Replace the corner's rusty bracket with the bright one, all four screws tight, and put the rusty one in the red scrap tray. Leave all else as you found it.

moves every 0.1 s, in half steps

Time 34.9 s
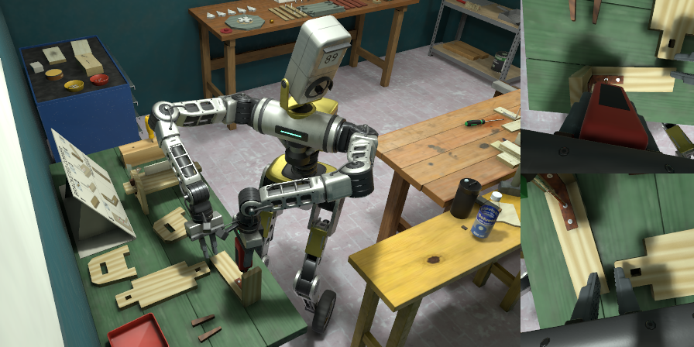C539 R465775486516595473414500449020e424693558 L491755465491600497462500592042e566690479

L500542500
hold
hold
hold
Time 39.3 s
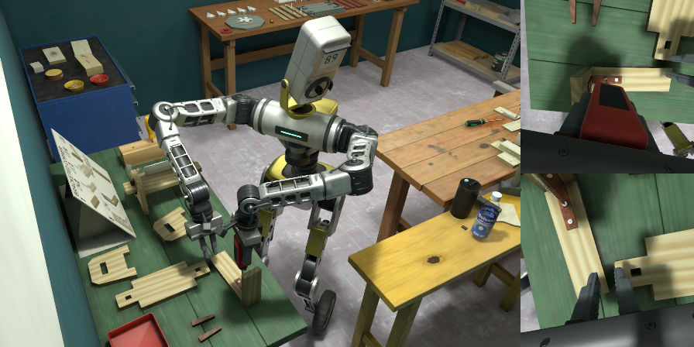C539 R465775486516595474414500449020e424693558 L491752465491600497462499592042e566689479

L498500499
L497500497
L495498497
L495496495
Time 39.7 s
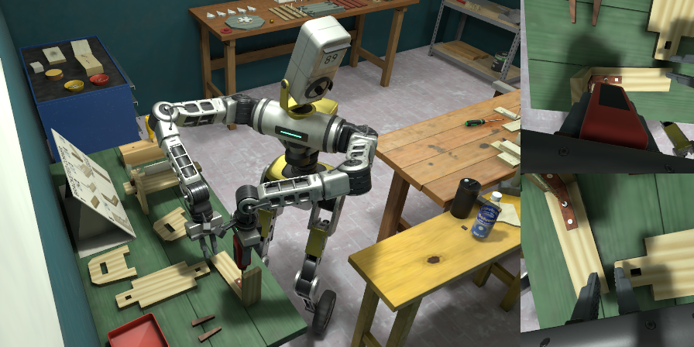C539 R465775486516595474414500449020e424693558 L490752465492600498462499592042e565689480

L493490498
L493486504
L491488527
L490496548
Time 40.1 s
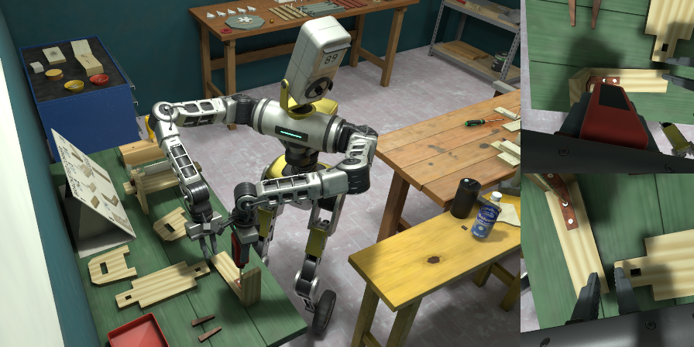C539 R465775486516595474414500449020e424693558 L489750466492600497462500592042e564688480

L491498537
hold
L500498500
hold
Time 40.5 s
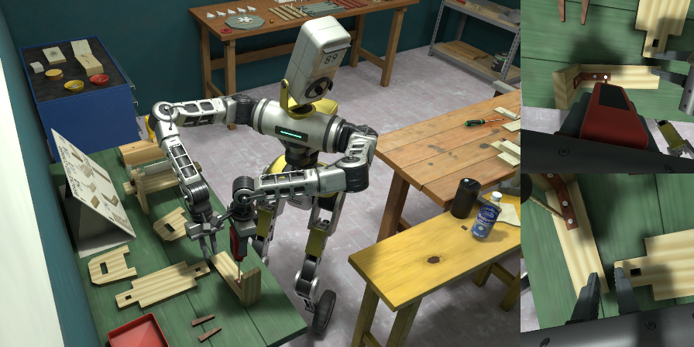C539 R465775486516595474414500449020e424693558 L488750471492600497462500592042e563687481

L500500500
L499508498500498500500
L497518497
L497520497
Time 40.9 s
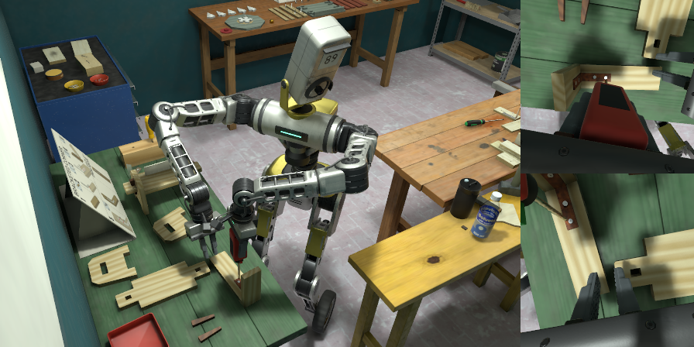C539 R465775486516595474414500449020e424693558 L487752471492600497461500592042e563689480

L499516498
L500510500e496498501
L500508500
hold
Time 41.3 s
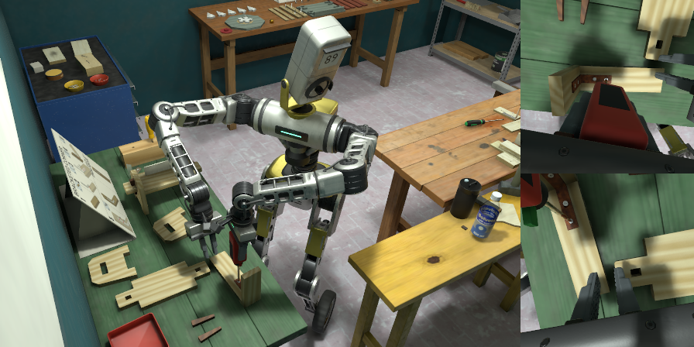C539 R465775486516595473414500449020e424693558 L487755470492600497461500592042e562689480

L500512500
L501528502
L501542502
L500544500
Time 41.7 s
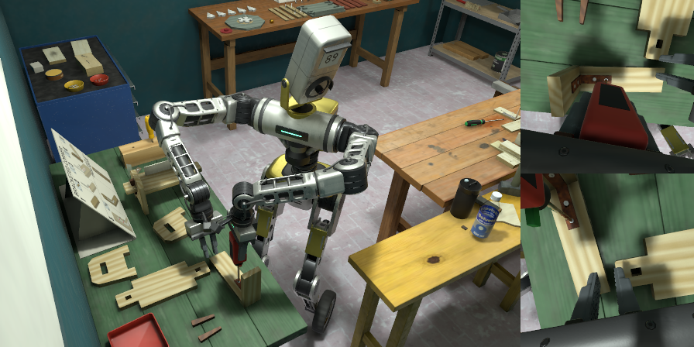C539 R465775486516595473414500449020e424693558 L487755471492600496462500592042e562689480

hold
hold
hold
L502542499
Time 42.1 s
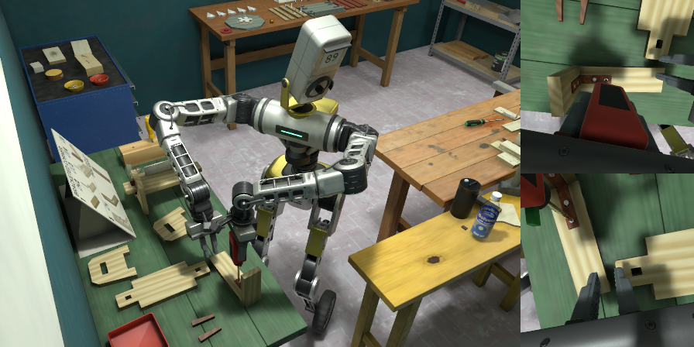C539 R465775486516595473414500449020e424693558 L487755471492600496462500592042e562690480

hold
L501538498
L499536498
L499532498
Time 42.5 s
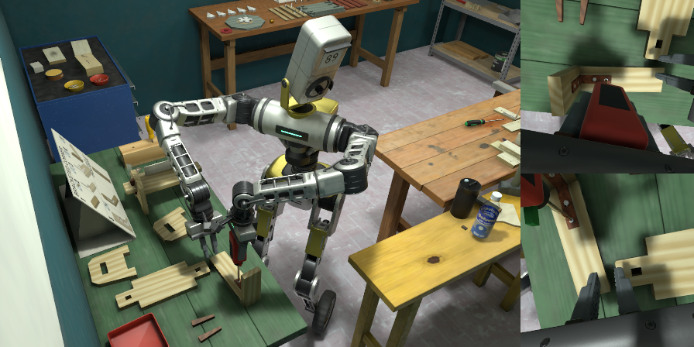C539 R465775486516595473414500449020e424693558 L487755471492600496462500592042e562689480

L500530500
hold
hold
hold
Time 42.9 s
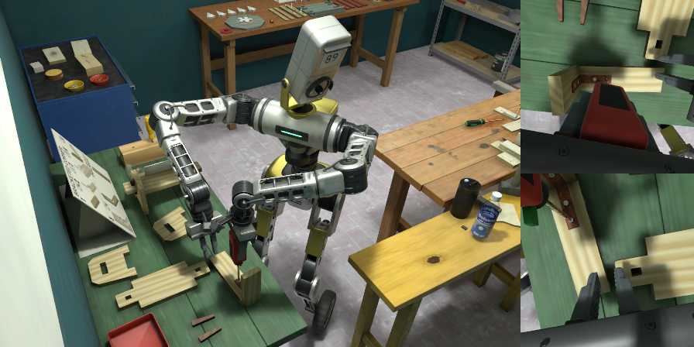C539 R465775486516595473414500449020e424693558 L487754471492600496461500592042e562689480

hold
hold
hold
hold
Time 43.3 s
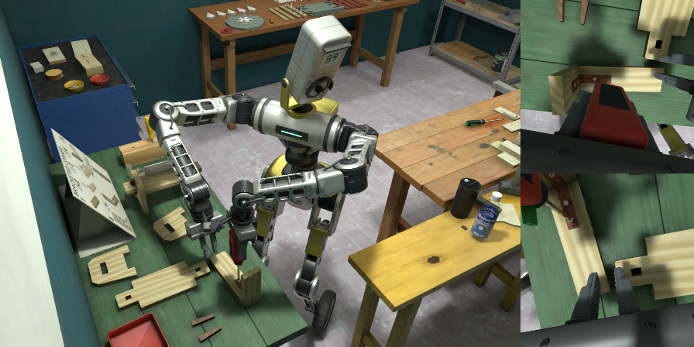C539 R465775486516595473414500449020e424693558 L487754471492600496461500592042e562689480

L502532499
L502528499
L500526500
L500524500
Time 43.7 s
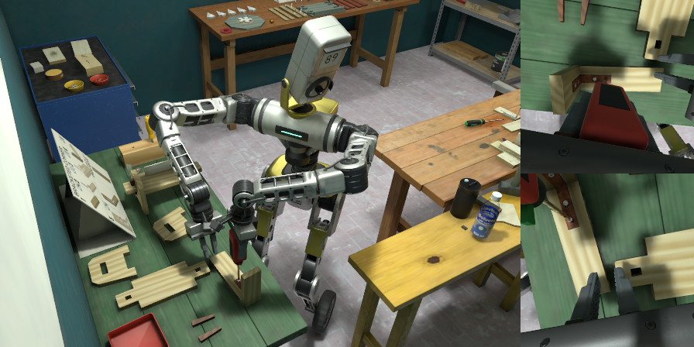C539 R465775486516595473414500449020e424693558 L487753471491600496461500592042e563689480

L500524500
L500522500
L500520500
L500518500
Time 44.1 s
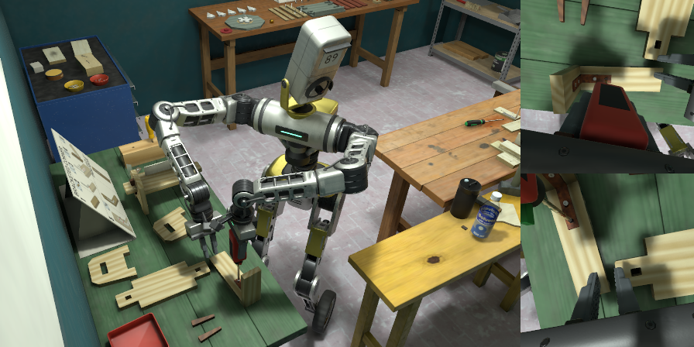C539 R465775486516595473414500449020e424693558 L487753471492600496461500592042e563689480

L502518499
L500516500
L499516498
L498516499
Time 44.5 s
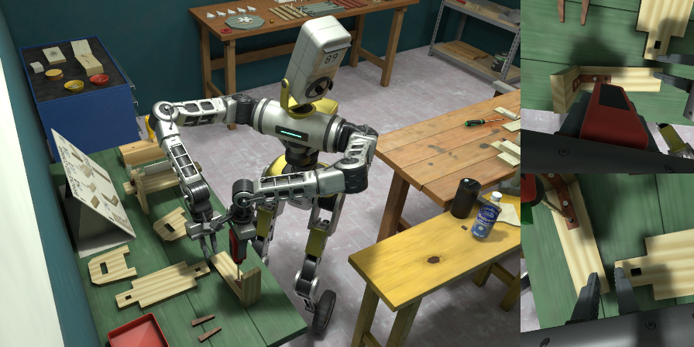C539 R465775486516595473414500449020e424693558 L487753470492600496461500592042e563689480

L499514498
hold
hold
hold
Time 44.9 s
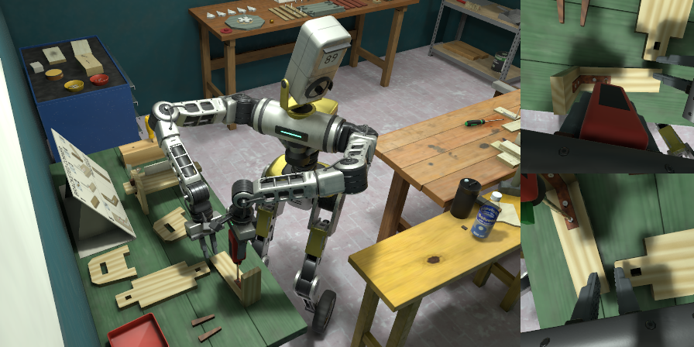C539 R465775486516595473414500449020e424693558 L487753470491600497461500592042e563689480

hold
hold
hold
hold
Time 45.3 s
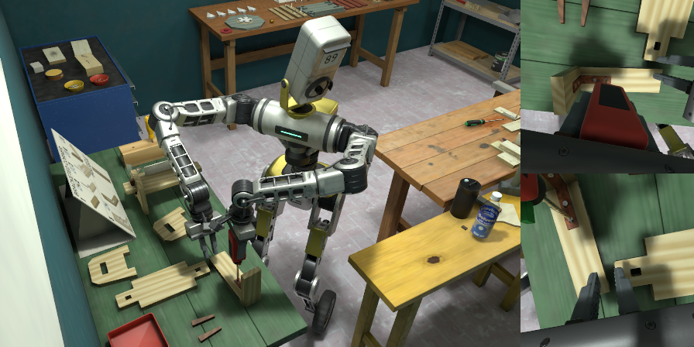C539 R465775486516595473414500449020e424693558 L487753470491600496461500592042e562689480

hold
hold
hold
hold
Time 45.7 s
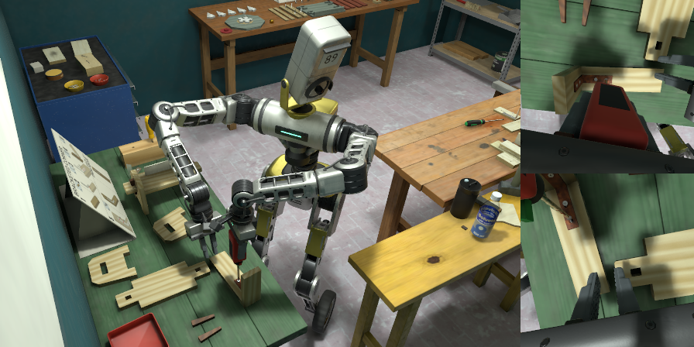C539 R465775486516595473414500449020e424693558 L487753470492600496461501592042e562689480

hold
hold
hold
L498510501
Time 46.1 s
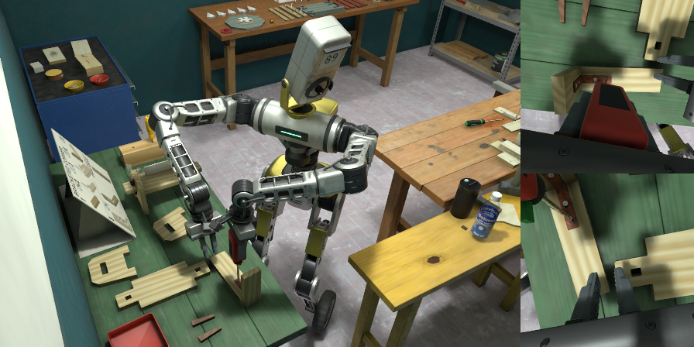C539 R465775486516595473414500449020e424693558 L487753470492600496461500592042e562689480

L499506502
L498504501
L500500500
L499498498
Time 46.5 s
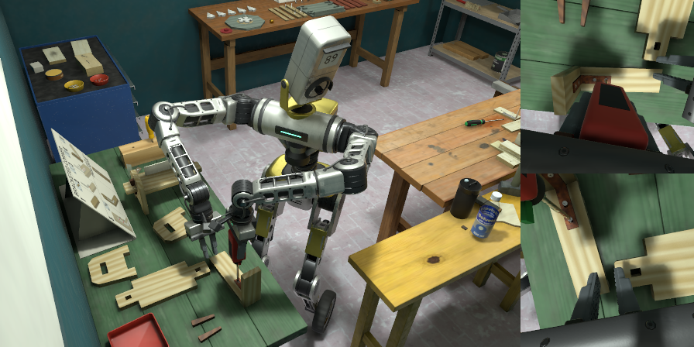C539 R465775486516595474414500449020e424693558 L487753470491600497461500592042e562689480

L498498499
L495498497
L493496496
L493490496
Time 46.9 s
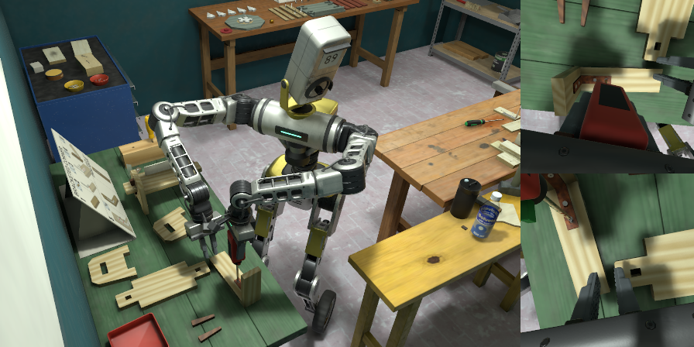C539 R465775486516595474414500449020e424693558 L486752470492600497461500592042e561689481

L496482499
L500466500e500478506
L500456500
L500466500
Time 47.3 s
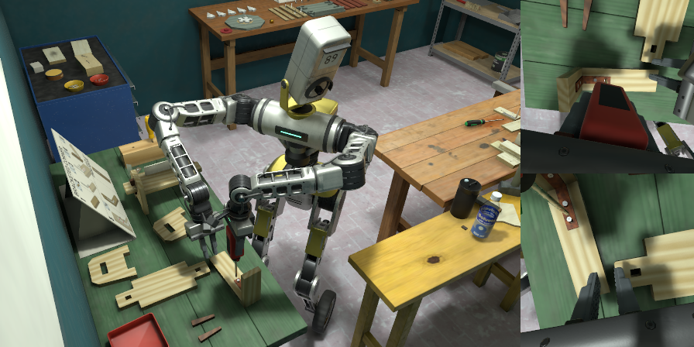C539 R465775486516595474414500449020e424693558 L485746469492600497461500592042e561686482

L500486500
hold
hold
R499456502500500500540 L500454500
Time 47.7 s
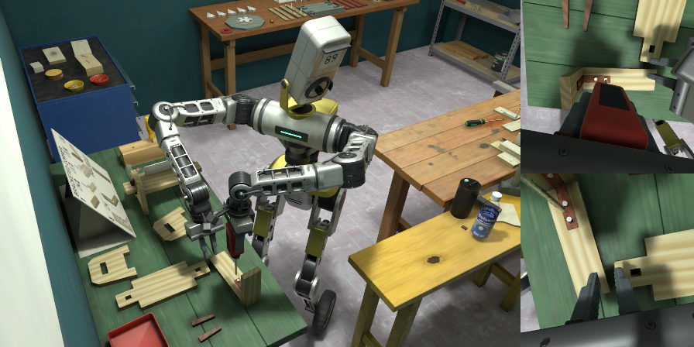C539 R465775486516595474414500449020e424693558 L485745469492600497461500592042e561685482

R498414507500500500540 L503408497
R490396523500504500540e489452544 L511388487e502454516
R481410544502506499525e484456558 L521402472e506460515
R468438566502508501500 L537426445e516476506
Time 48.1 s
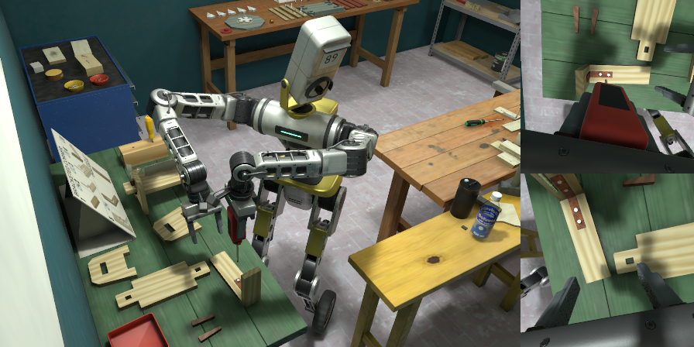C539 R462756490515595473413500451078e422685567 L488725466492600497461500592042e562677485

R461464585502510501500 L551452426e524492496
R455484597502512499500 L560476414e526504489
R454496599502514499500 L563492411e524510488
R454504601502514499500 L563506411e519516487
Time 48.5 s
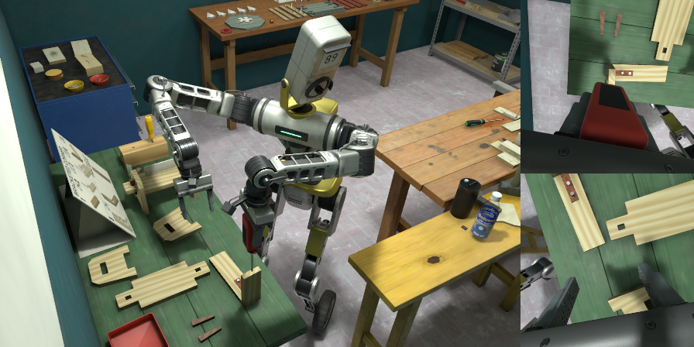C539 R453751510513595473409500459078e415684588 L499719449492600497461499592042e567678483

R454502599502514501500e480554613 L560518416e515522488
R454502599502512501500e489568615 L550538431e515528486
R452502600504512501500 L535560451e517532485
R452502600504514501500 L518576475e519532485
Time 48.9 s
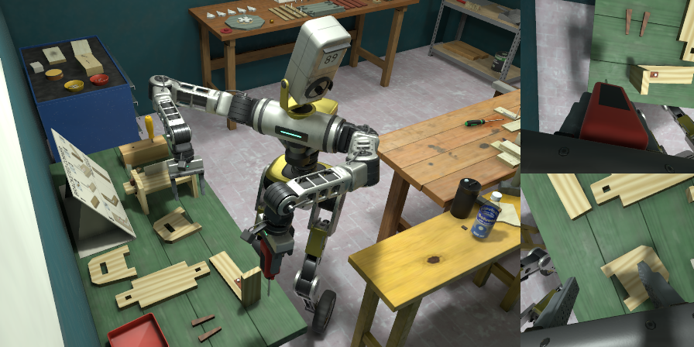C539 R445751528510596472406500467078e413697613 L509725435492600497461499592042e570683480

R452502600502514501500 L506580492
R454502601502514499500 L500552500
R453502602504512501500
R452502600504512501500 L499496502
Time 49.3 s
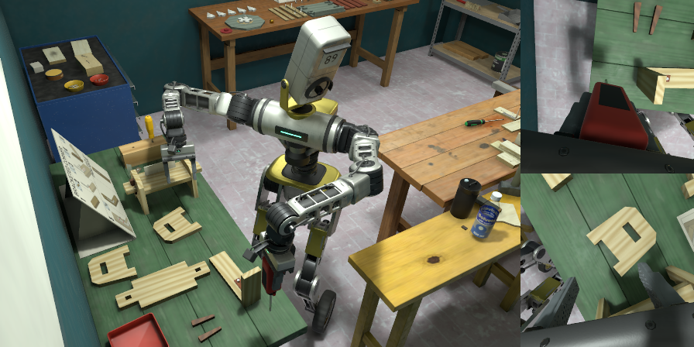C539 R435751549507596472403501477078e422716636 L511738433492600497461500592042e573688478

R452502600504514501500e566582569
R453502602504514501500e571566564
R453502602502514501500e575534565
R453502602504514501500e574502567
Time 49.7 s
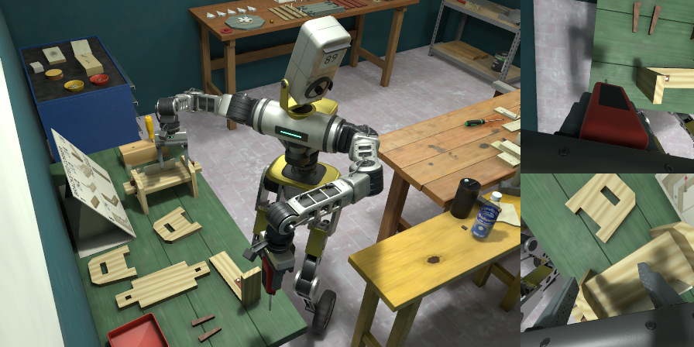C539 R424751572504596473401501487078e437730650 L510738433492600497461500592042e573688478

R453502602504514501500e573480563
R451502602502512501500e571464558
R451502602502512501500e567466548
R452510600502514501500e565464543
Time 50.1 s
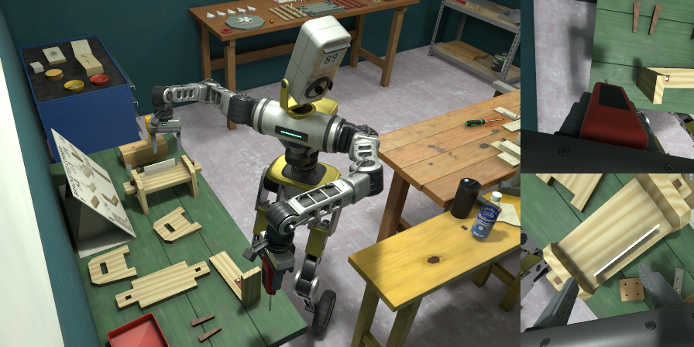C539 R416752591502597474400500495078e452725663 L511738433492600497461500592042e573688478

R454524593502514501500
R464546576502510501500
R475566554502506499500 L500498500
R487582530502504499500
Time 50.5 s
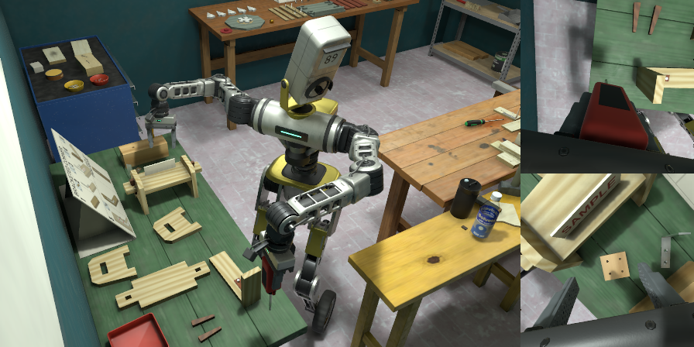C539 R407761609500597475400500504078e462723667 L511738433492600497461500592042e573688478

R495588514e516522500
R499588502e512522499
R498582501e502496501
R500552500e499484504
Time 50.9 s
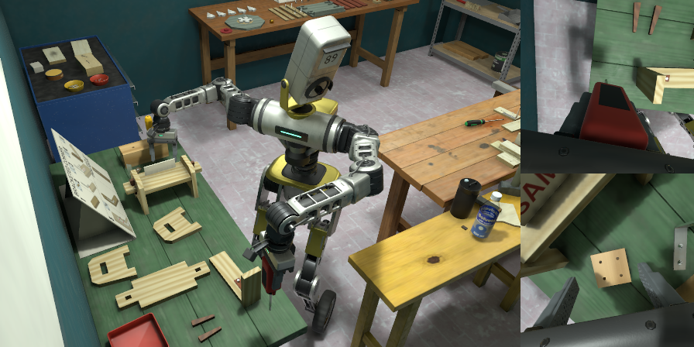C539 R406779611499597476400500505078e464725668 L510738433492600497461500592042e573688478

hold
hold
hold
R497526497e490482501
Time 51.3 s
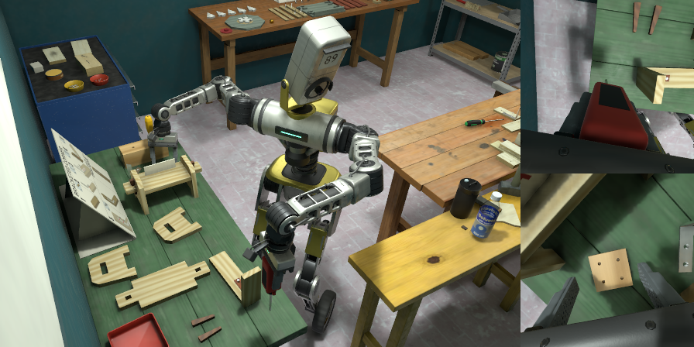C539 R406781611499597476400500505078e464724668 L511738433492600497461500592042e573688478

R494550493e477468498
R495556495e477470498
R498544499e485486498
R501526502
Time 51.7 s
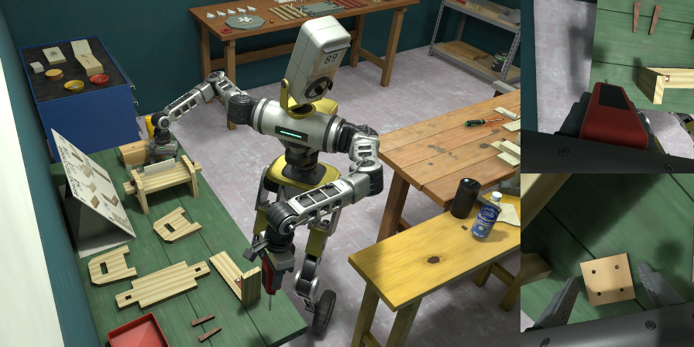C539 R405791610499597476400500505078e460719667 L510738433492600497461500592042e573688478

hold
R500500500
R500498500501502502460
R500500500501500502460
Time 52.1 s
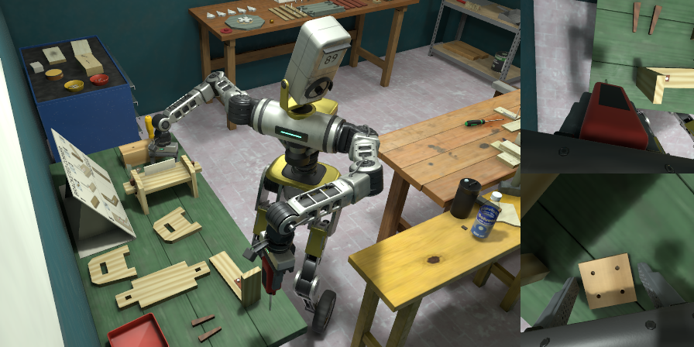C539 R405793610499597476400500505070e460719667 L511738433492600497461500592042e573688478

R500500500500500500460
R500500500500500500490
R500500500500500500490
R500500500500500500490
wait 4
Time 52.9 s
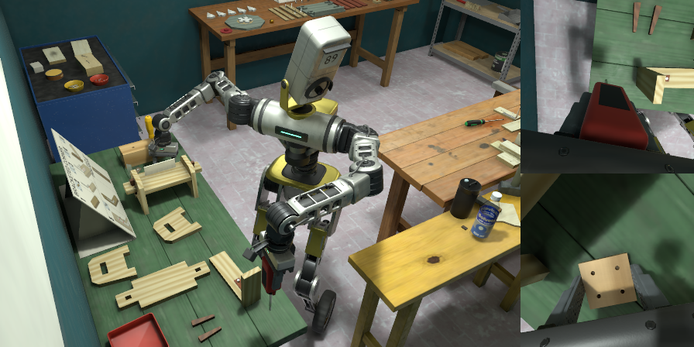C539 R405793610498597476400500505059e460719667 L511738433492600497461500592042e573688478

R500476500
R500448500
R502420499e512480507
R500404500e512480507
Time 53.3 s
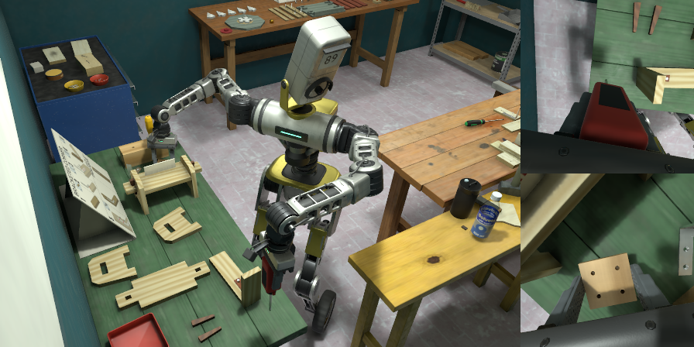C539 R405780610498597476400499505059e461716668 L511738433492600497461500592042e573688478

R500394500e507480504
R501394498499498498500e503480503
R506396484499496498500e486480495
R509404464499494498500
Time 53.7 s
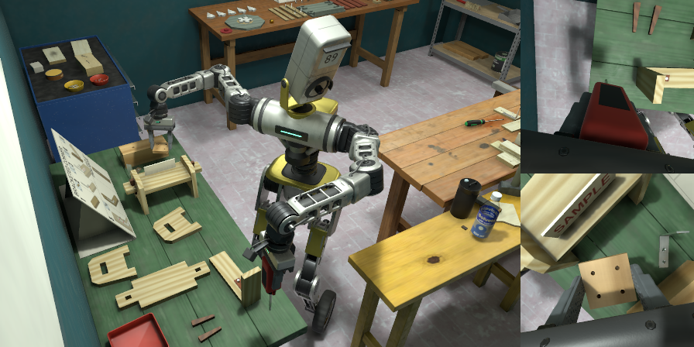C539 R406758608499597476400500503059e461712669 L510738433492600497461500592042e573688478

R516426436500490500500
R522454413500486500500
R527476400500484500500
R529490397498484499500e427498459
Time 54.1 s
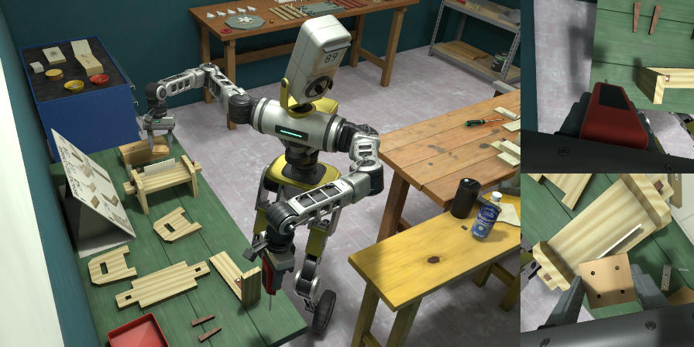C539 R411749590501597477400500493059e450708664 L511738433492600497461500592042e573688478

R528498395498484499500e425500452
R528500395498484501500e422498442
R530500395500484500500
R530500397500484500500
